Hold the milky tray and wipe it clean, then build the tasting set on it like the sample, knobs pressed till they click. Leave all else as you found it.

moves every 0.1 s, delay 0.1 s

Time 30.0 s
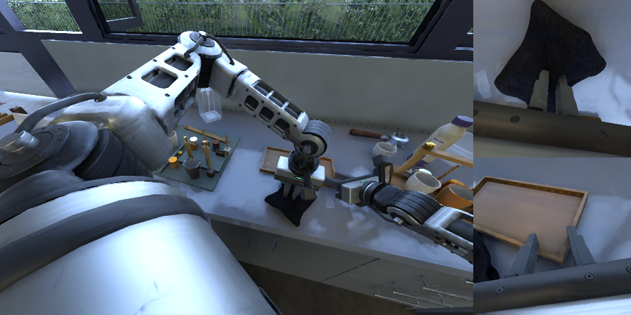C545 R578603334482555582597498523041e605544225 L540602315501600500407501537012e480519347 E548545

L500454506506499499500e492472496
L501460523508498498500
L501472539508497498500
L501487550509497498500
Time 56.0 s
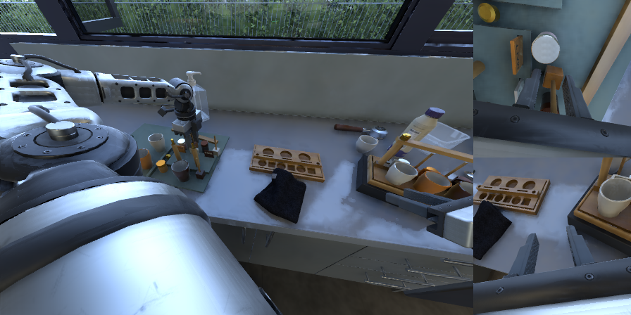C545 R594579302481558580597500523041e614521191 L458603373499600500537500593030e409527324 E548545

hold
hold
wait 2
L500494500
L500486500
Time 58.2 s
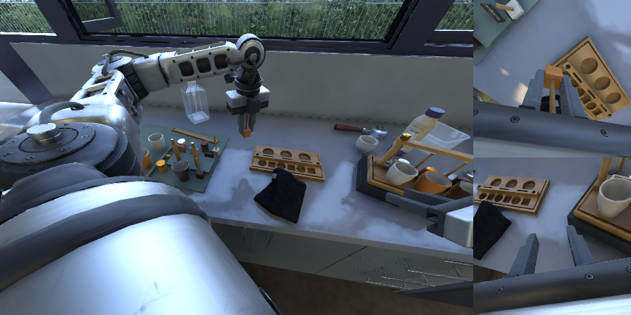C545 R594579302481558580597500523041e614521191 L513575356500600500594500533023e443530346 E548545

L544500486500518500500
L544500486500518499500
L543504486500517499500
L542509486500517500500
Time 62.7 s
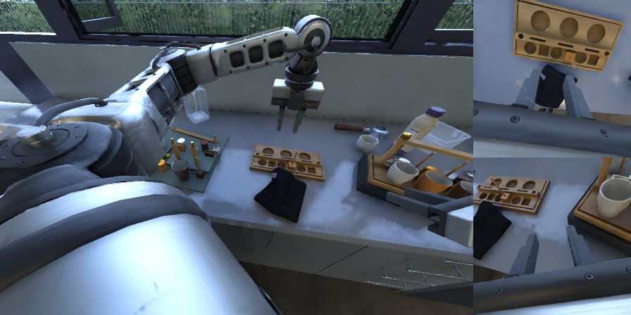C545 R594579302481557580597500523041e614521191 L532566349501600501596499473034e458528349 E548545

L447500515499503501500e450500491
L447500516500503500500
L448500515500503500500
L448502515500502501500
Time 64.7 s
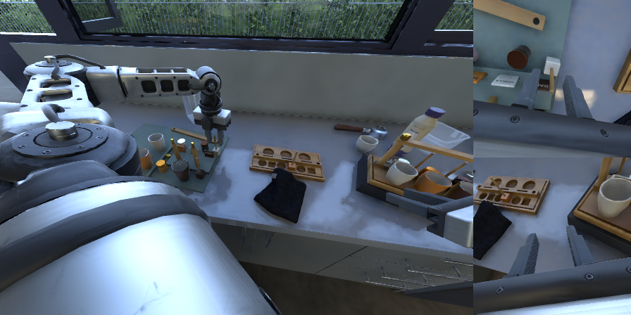C545 R594579302481558580597500523041e614521191 L481596364500600500594500466034e418530332 E548545

L500517499
L500509500
L500504500
hold
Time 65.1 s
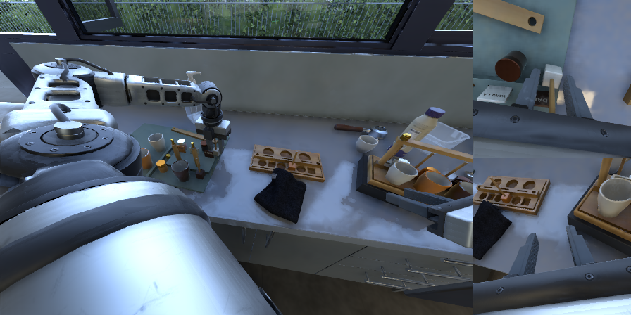C545 R594579302481558580597500523041e614521191 L481603364500600500594500466034e418530333 E548545

hold
L500500500500500500477
hold
hold
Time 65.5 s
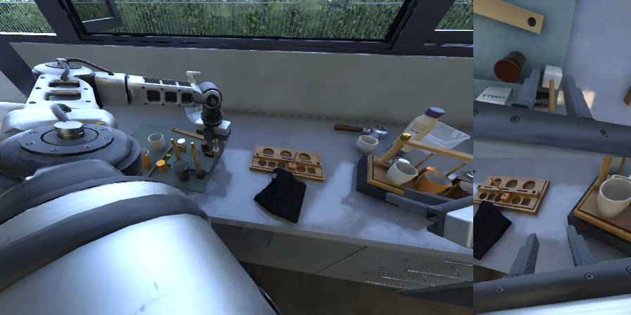C545 R594579302481558580597500523041e614521191 L481603364500600500594500466023e418530333 E548545

hold
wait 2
L500494500
L500486500
L501472500
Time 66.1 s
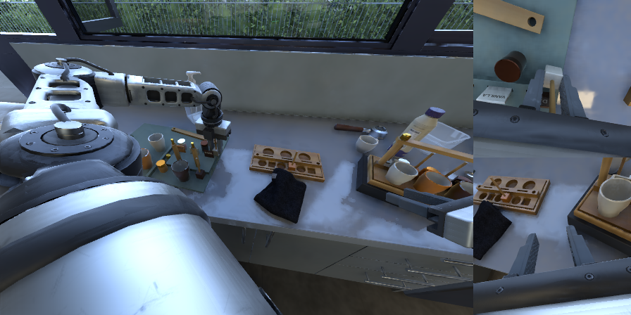C545 R594579302481558580597500523041e614521191 L481601364500600500594500466023e418530332 E548545

L504460499
L512455496500499500500
L522457494500498500500
L534466491499498500500
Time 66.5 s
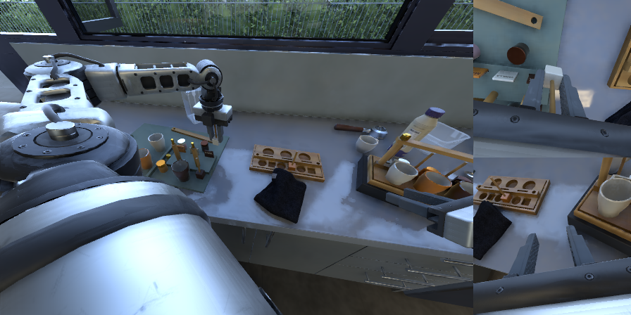C545 R594579302481557580597500523041e614521191 L485584363500600501594500467023e420529334 E548545

Re500500499 L543477488499498500500e533501522
L548488487500498500500e539501523
L550495487500498500500e542501521
L551499486500498500500
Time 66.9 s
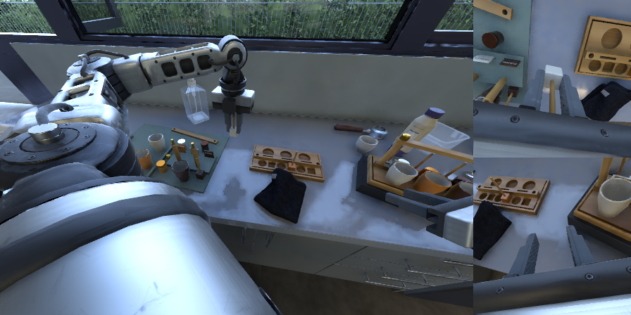C545 R594579302481558580597500523041e614522191 L504575358500600500595500469023e437530344 E548545

L551500486500498499500
L551500486500498499500
L551500486500498499500
L551500485500498500500
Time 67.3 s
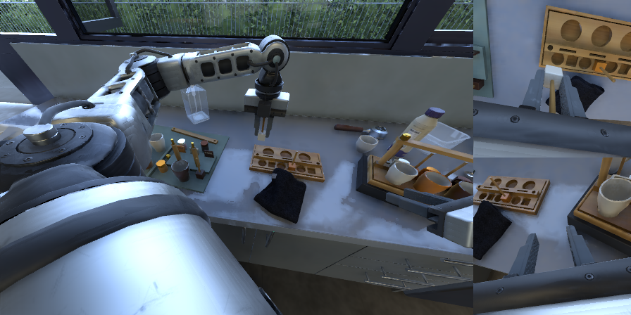C545 R594579302482558580597500523041e614522191 L526575351500600500596500472023e458531349 E548545

L550501486500498500500
L550503486500498499500
L550507486500498499500
L546516487
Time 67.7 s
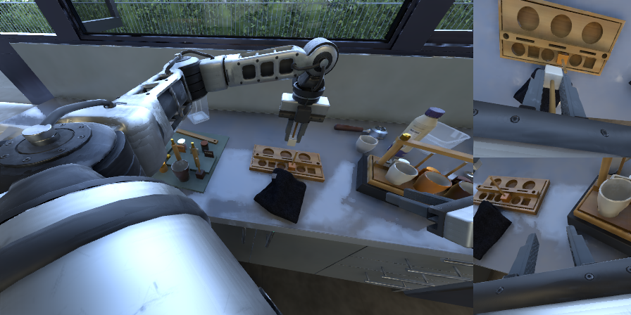C545 R594579302482558580597500523041e614522191 L549576345500600500597500475023e480532347 E548545

L540527489500498499500
L529536493
L518540496
L508535498
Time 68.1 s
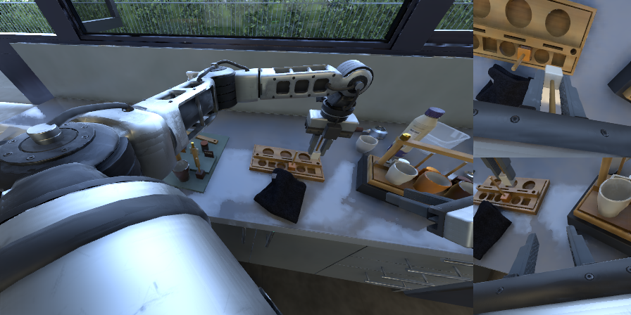C545 R594579302481558580597500523041e613522191 L564588341500600500597500478023e493538343 E548545

L502526499501499500500
L501513500
L500504500500500500500
hold
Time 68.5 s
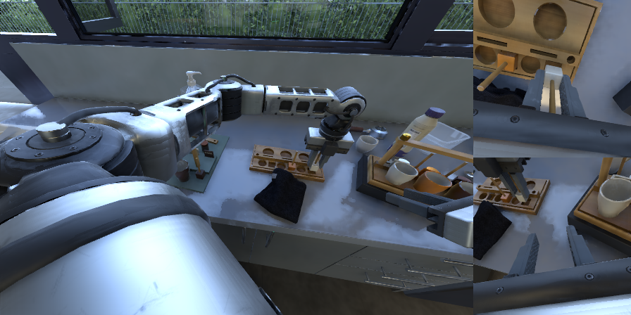C545 R594579302481558580597500523041e614522191 L566598340500600500598500479023e493541342 E548545

hold
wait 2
L500501500
L500503500
L500505500
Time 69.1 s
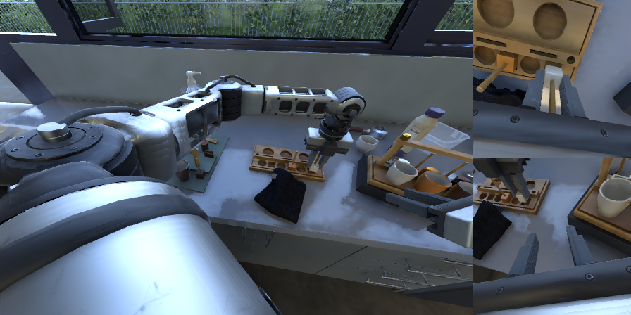C545 R594579302481558580597500523041e614522191 L566598340500600500598500478023e493542342 E548545

L500506500
L500506500
L500505500
L500505500
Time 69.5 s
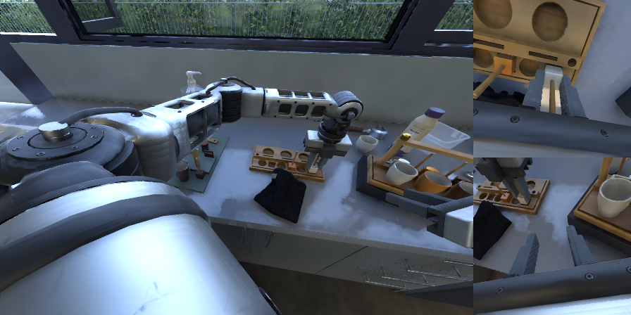C545 R594579302481558580597500523041e614522191 L566600340500600500598500478023e493543342 E548545

L500505500
L500505500
L500505500
L500505500
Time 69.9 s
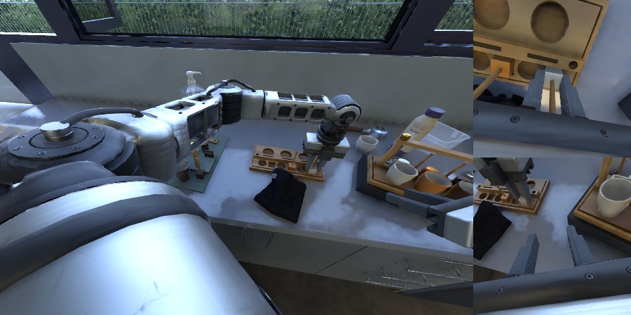C545 R594579302481558580597500523041e614522191 L566603340500600500598500478023e493544342 E548545

hold
hold
L500501500500500500511
hold
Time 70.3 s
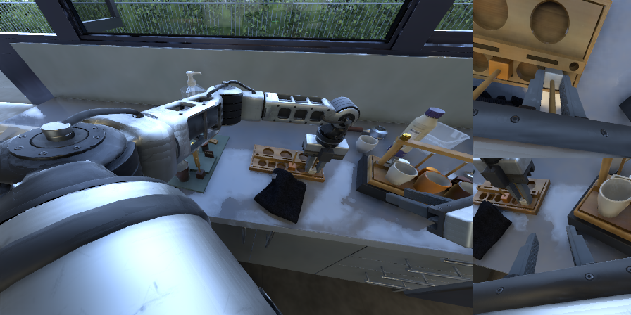C545 R594579302481557580597500523041e614522191 L566604340500600500598500478031e493544342 E548545

hold
L500491500
L500476500
L500462500e499479504
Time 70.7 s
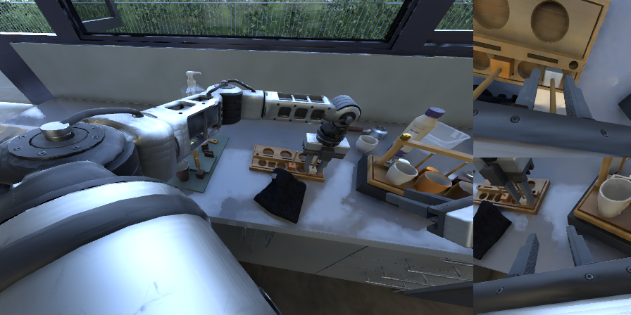C545 R594579302481558580597500523041e614522191 L566599340500600500598500478034e493542342 E548545

L499452500
L495448500
L489448499499500500497
L477454499
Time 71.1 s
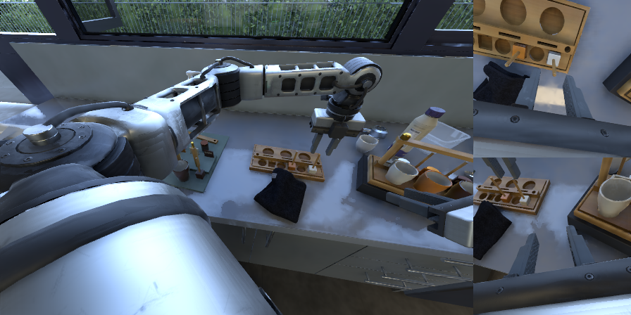C545 R594579302481557580597500523041e613522191 L563577340500600500598500478032e491531344 E548545

L464463498
L454475498
L448487498500500501497
L445496498
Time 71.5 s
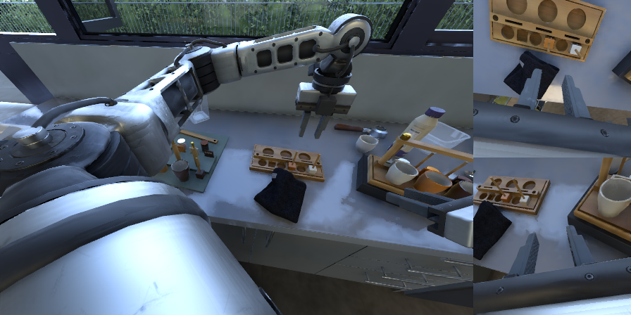C545 R594579302481557580597500523041e614522191 L544565339501600500598500478028e474527348 E548545

L445500497
L445501497
L444501497500500500497
L444501498
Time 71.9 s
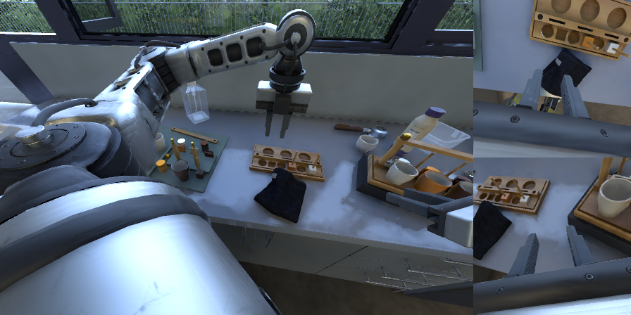C545 R594579302481557580597500523041e614522191 L520564338501600500598499478025e450528348 E548545

L444501498
L445501497
L445501497500500501496
L444503498
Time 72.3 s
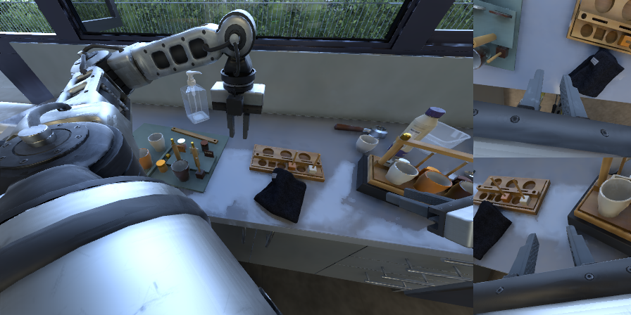C545 R594579302481557580597500523041e614522191 L496564337501600501598499478021e425528338 E548545

L444506498
L449513498
L457522498e464499457
L470526499500501501500
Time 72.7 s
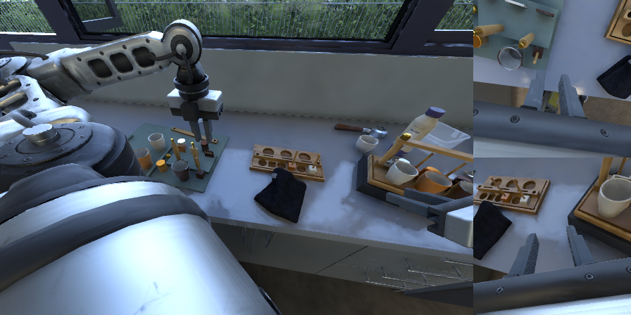C545 R594579302481557580597500523041e614522191 L474570337501600500598499478021e404527318 E548545

L485525499500501501500
L494517500
L499507500
L500501500
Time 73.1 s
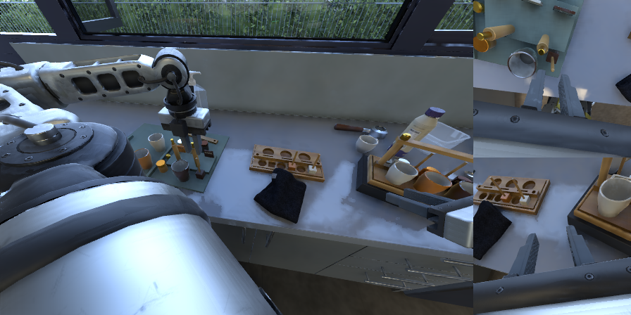C545 R594579302481558580597500523041e614522191 L470578336500600500597500478021e401527313 E548545

hold
hold
hold
L500512500
L501524499
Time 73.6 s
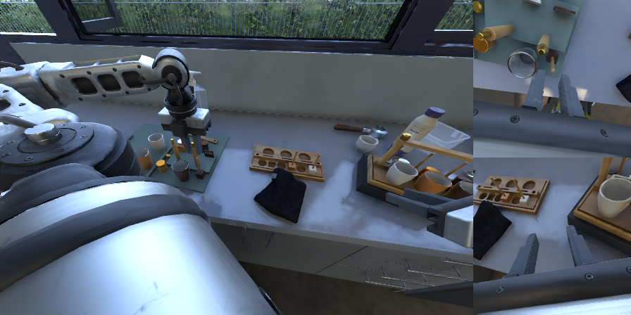C545 R594579302481557580597500523041e614522191 L470580336500600500597500478021e401526313 E548545

L501529499
L500528500
L500523501
L500516500
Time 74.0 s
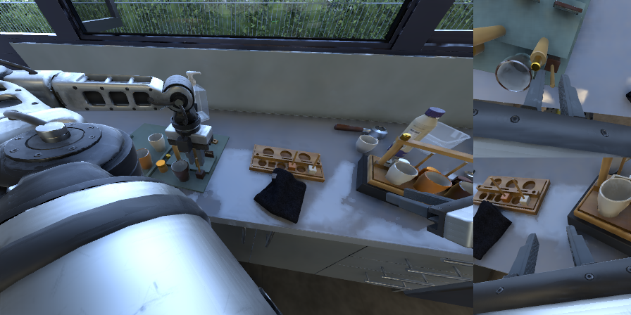C545 R594579302481558580597500523041e614522191 L470592336500600500598500478021e402525314 E548545

L500509500
L500504500
hold
hold
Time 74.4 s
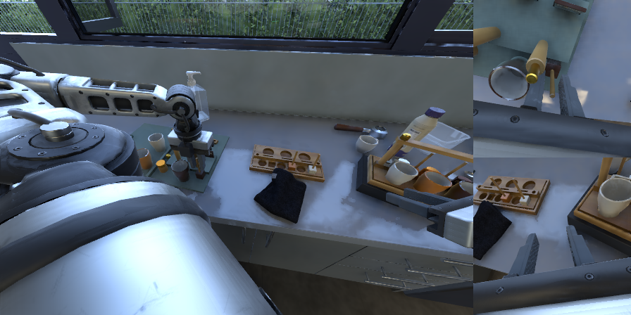C545 R594579302481557580597500523041e614522191 L470595336500600500597500478021e402525315 E548545

L500500500500500500479
hold
hold
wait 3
L500494500
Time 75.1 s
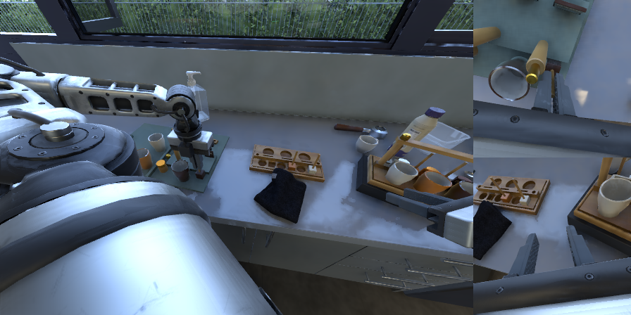C545 R594579302481558580597500523041e614522191 L470595336500600500598500478005e402525315 E548545

L502488500
L513482502
L527480505500499500500
L539485508
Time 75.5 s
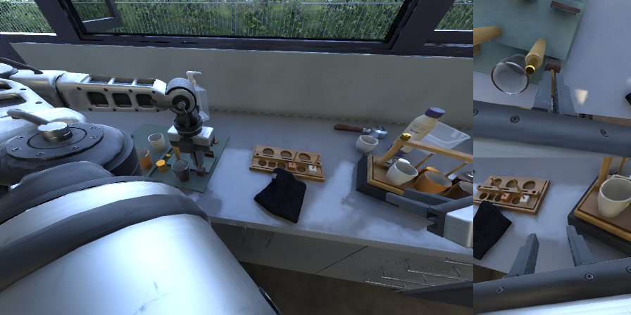C545 R594579302481557580597500523041e614522191 L474589337500600500598500478005e406526320 E548545

L546493509500499500500
L549497509500498500500
L549499509
L548500509500499499500e545505529
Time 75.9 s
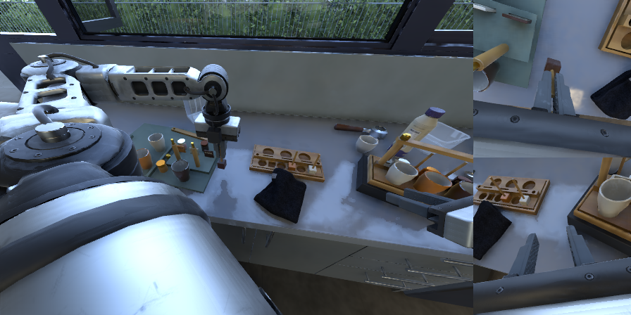C545 R594579302482558580597500523041e614521191 L494585341499600500598501480005e425531337 E548545

L548500509500499499500e546501525
L549500509500499499500e547503520
L548501509500499499500e548504516
L545503509500499499500e543505511
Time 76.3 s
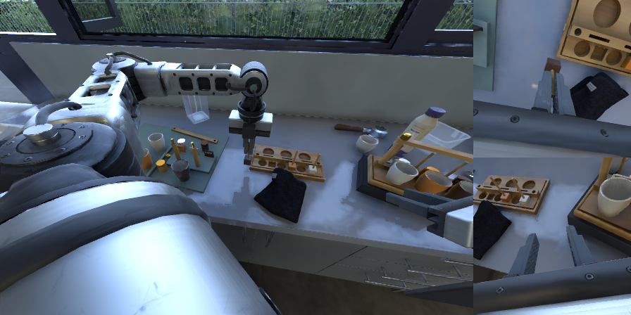C545 R594579302481557580597500523041e613521191 L515585345500600500598500482005e446532346 E548545

L540505508e541503508
Re500498501 L530508506501499500500e530503505
L520508504
L510506502
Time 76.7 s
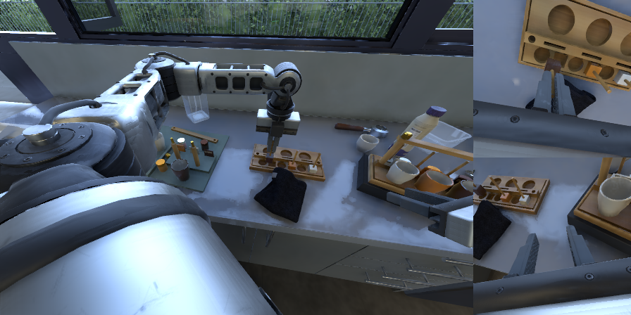C545 R594579302481557580597500523041e613520191 L531588348499600500599501483005e459533349 E548545

hold
hold
hold
hold
hold
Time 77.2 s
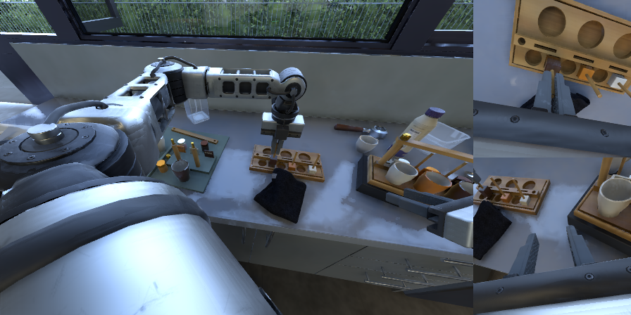C545 R594579302481558580597500523041e613521192 L533589348500600501599500483005e460534349 E548545

L499499501
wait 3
L500501499
L500504499
L500506499
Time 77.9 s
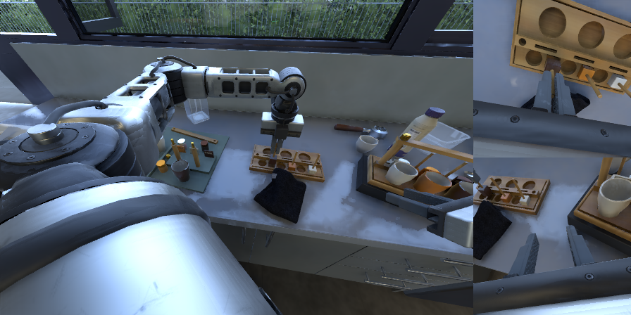C545 R594579302481558580597500523041e613521192 L532589348500600501599500483005e460534349 E548545

L500506499
L500505500
L500505500
L500506500
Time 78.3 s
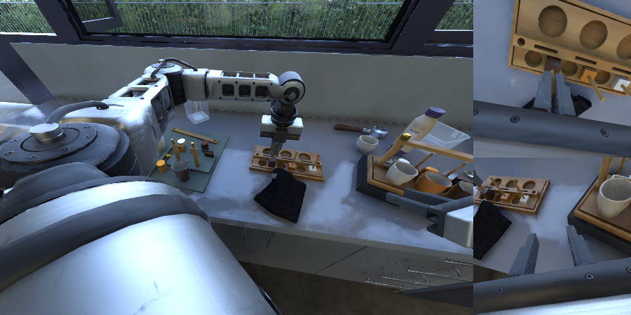C545 R594579302481558580597500523041e613521192 L532592348500600501599500483005e460535349 E548545

L500506500
L500506500
L500506500
L500505500
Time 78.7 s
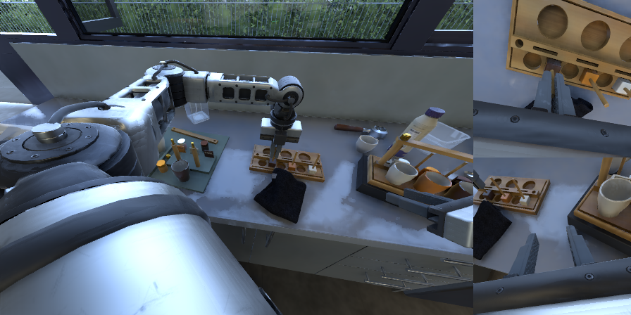C545 R594579302481558580597500523041e613521192 L532594348500600501599500483005e460536349 E548545

hold
hold
L500502500500500499515
hold
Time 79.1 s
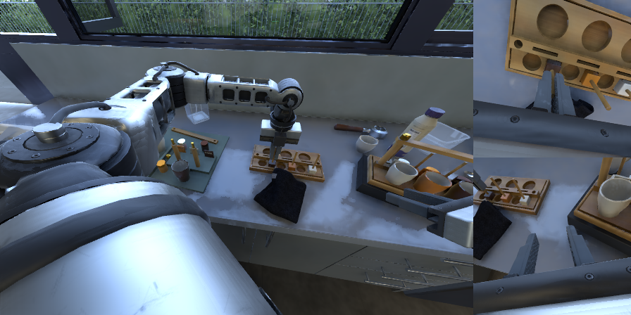C545 R594579302481557580597500523041e613521192 L532595348500600501599500483010e460536349 E548545

hold
hold
L500496500
L500483500
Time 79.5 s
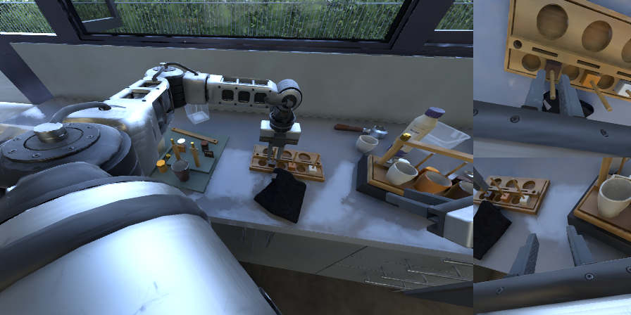C545 R594579302481558580597500523041e613521192 L532595348501600501599499483020e460536349 E548545

L499470500
L498459500
L495454502500501501503
L486454505500506501500
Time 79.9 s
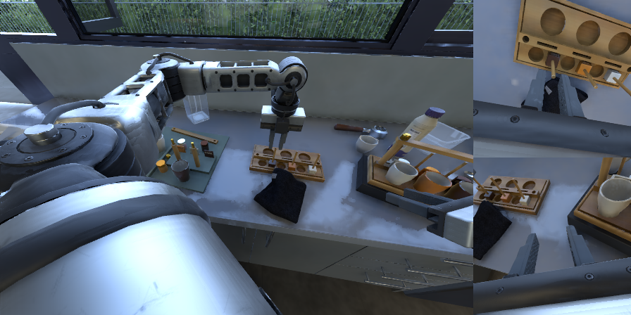C545 R594579302481557580597500523041e613521192 L531578348500600501598500483022e459531349 E548545

L477459508499511500500
L466468511499512500500
L459479515500512501504
L455489516500513501500
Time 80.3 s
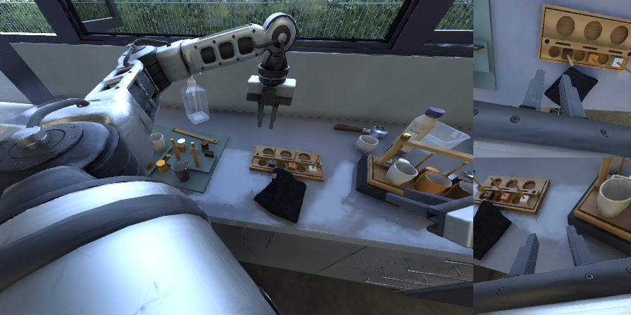C545 R594579302481557580597500523041e613521192 L517564353500600500594500466027e447527347 E548545

L453496517500513500503
L452499517500512500500
L452500517500512501500
L452501517500513501500
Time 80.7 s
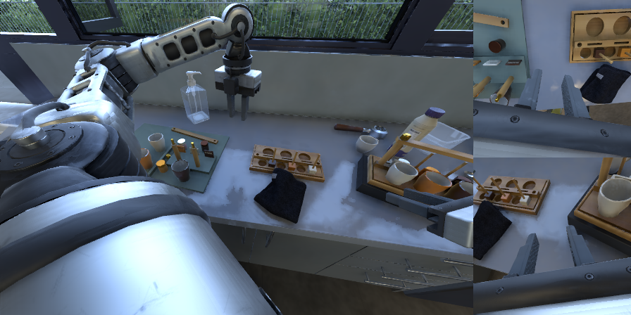C545 R594579302481557580597500523041e614521192 L497563361501600500586499448030e430527340 E548545

L453503517500513501504
L454509517501512501500
L457518516501512501503
L465530512500513500500
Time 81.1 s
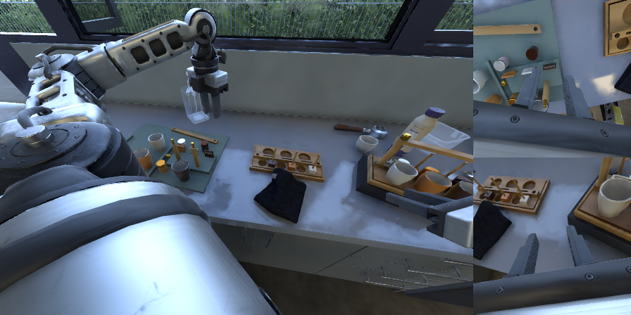C545 R594579302481557580597500523041e614521192 L476567368500600500574500433037e416528331 E548545

L474539509500512500500
L485542506500508501500
L493540503500504500500
L498533501500502500500e499503500
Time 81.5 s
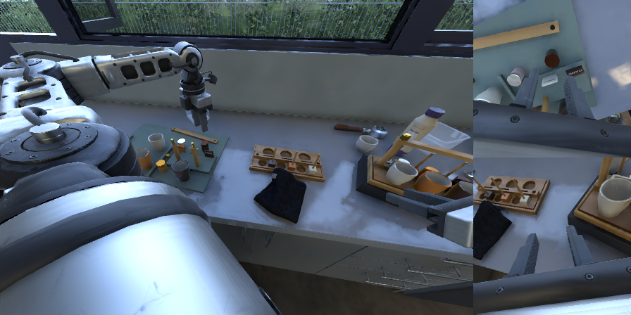C545 R594579302481557580597500523041e613521191 L469585371500600499565499424037e411528327 E548545

L499523500e500503501
L500511500e500501501
Le500500501
hold
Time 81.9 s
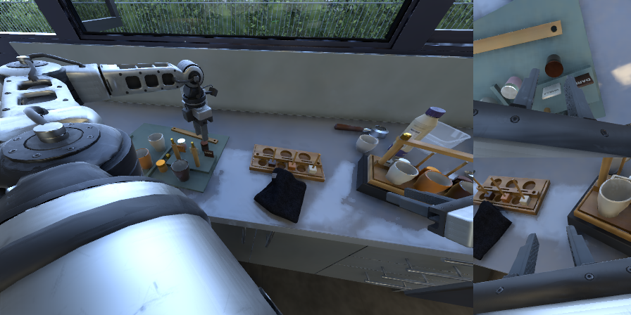C545 R594579302481557580597500523041e613521191 L468591371500600500565500424037e412528327 E548545

hold
L502510500
L503519499
L502519499
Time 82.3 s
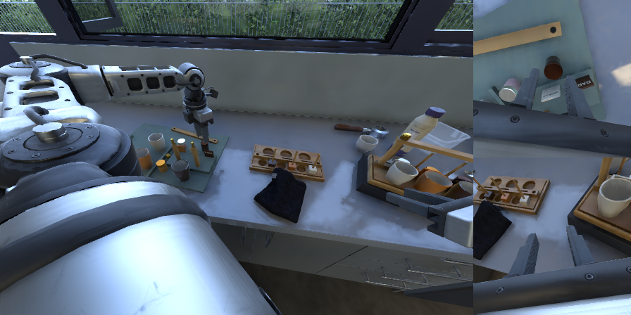C545 R594579302481558580597500523041e613521191 L469595371500600500565500424037e412529328 E548545

L500514500
L500509500
L500504500
hold
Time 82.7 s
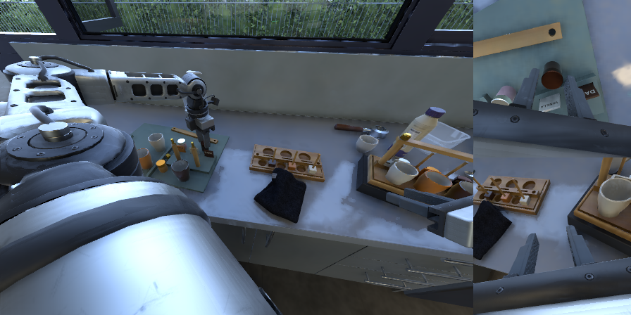C545 R594579302481558580597500523041e613521191 L469599371500600500565500424037e413529328 E548545

L500500500
L500500500500500500480
hold
hold
hold
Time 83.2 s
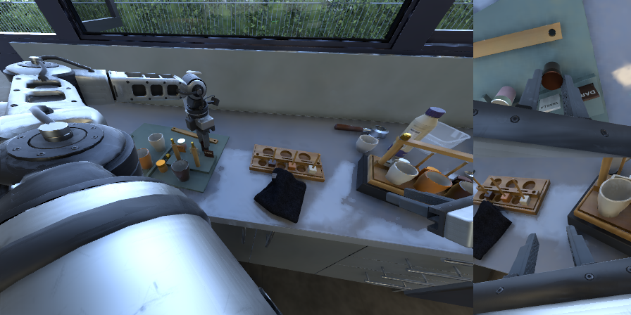C545 R594579302481558580597500523041e613521191 L469599371500600500565500424028e413529328 E548545

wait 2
L500494500
L502487499
L509479496
L519474493500502500500
